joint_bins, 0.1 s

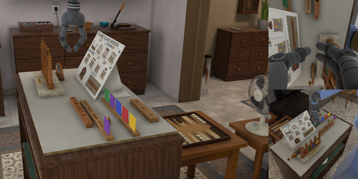R joints 125 38 -120 118 -71 23 -13, 664 -193 256, -5 1 -100, -100 2 5, 11, tips 0 -17 175, 15 16 178, -15 17 177. Torso joints 686. Base. Camera 349 -1748 610, 36 87 -34, 93 -37 4

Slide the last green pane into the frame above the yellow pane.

128 130 122 122 129 127 119 19 128 122 130 128 133 129 128 131 130 128 128 128 128
